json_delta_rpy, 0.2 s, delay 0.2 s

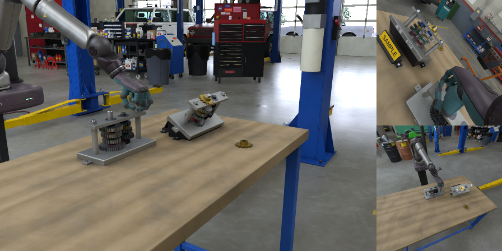R 677 148 974, -1 0 -100, 91 41 -1, 5, tips 18 33 105, 18 61 108, 6 44 64, -10 42 57, -22 42 51. Base. Camera 1489 -741 1256, -54 80 -27, 83 56 0

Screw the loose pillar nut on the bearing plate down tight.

{"arm": {"position": {"x": -0.5, "y": 0.3, "z": -0.2}, "rotation": {"roll": 0.1, "pitch": -0.1, "yaw": -17.2}, "grip": 0.00}}
